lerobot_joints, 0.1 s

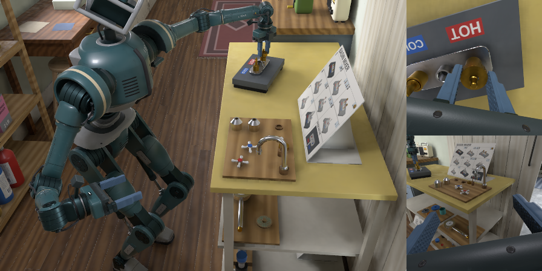R joints -14 34 51 105 124 -93 105, 333 -399 183, 52 85 -7, 84 -50 23, 110. L joints 49 82 -38 57 -101 96 124, 353 694 109, -1 0 -100, 46 89 0, 36. Torso joints 338. Base. Camera 899 -1010 952, -37 71 -60, 90 44 -5
{"right_j1.pos": -13.9, "right_j2.pos": 34.4, "right_j3.pos": 51.3, "right_j4.pos": 104.6, "right_j5.pos": 124.0, "right_j6.pos": -93.1, "right_j7.pos": 104.9, "right_grip.pos": 100, "left_j1.pos": 48.6, "left_j2.pos": 82.2, "left_j3.pos": -38.1, "left_j4.pos": 56.9, "left_j5.pos": -100.6, "left_j6.pos": 96.5, "left_j7.pos": 124.3, "left_grip.pos": 33, "t1.pos": 338.0, "forward.pos": 0.0, "left.pos": 0.0, "turn_left.pos": 0.0}

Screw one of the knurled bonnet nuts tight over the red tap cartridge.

{"right_j1.pos": -13.9, "right_j2.pos": 34.4, "right_j3.pos": 51.3, "right_j4.pos": 104.6, "right_j5.pos": 124.0, "right_j6.pos": -93.1, "right_j7.pos": 104.9, "right_grip.pos": 100, "left_j1.pos": 47.0, "left_j2.pos": 82.3, "left_j3.pos": -38.6, "left_j4.pos": 56.9, "left_j5.pos": -99.5, "left_j6.pos": 94.6, "left_j7.pos": 124.4, "left_grip.pos": 22, "t1.pos": 338.0, "forward.pos": 0.0, "left.pos": 0.0, "turn_left.pos": 0.0}
